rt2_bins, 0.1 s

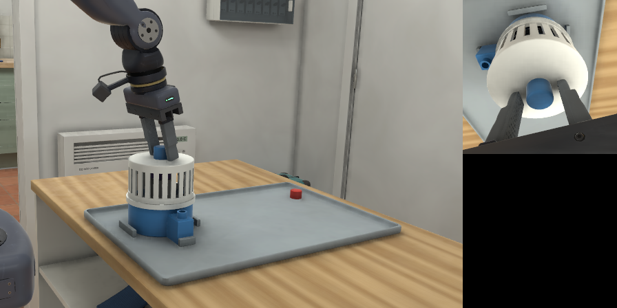R 431 55 152, 26 4 -96, -15 99 0, 45. Base. Camera -19 -859 369, 54 82 -21, 84 -54 4

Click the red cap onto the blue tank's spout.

0 126 128 133 128 128 128 150 128 128 128
